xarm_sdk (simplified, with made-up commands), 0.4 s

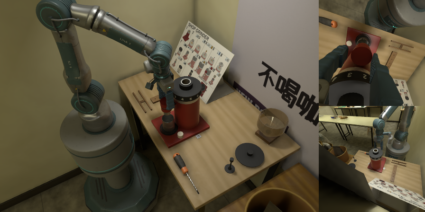R 348 -124 220, -2 13 -99, -14 98 13, 60. Base. Camera 157 -874 980, 15 67 -73, 94 -32 -10
arm.set_servo_cartesian([347.9, -124.1, 219.8, 172.4, 0.0, -171.9])
arm.set_gripper_position(566)
base.move(0.0, 0.0, 0.0)

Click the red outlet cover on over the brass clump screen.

arm.set_servo_cartesian([347.7, -122.8, 224.3, 172.6, 0.1, -171.9])
base.move(0.2, 0.2, 0.0)
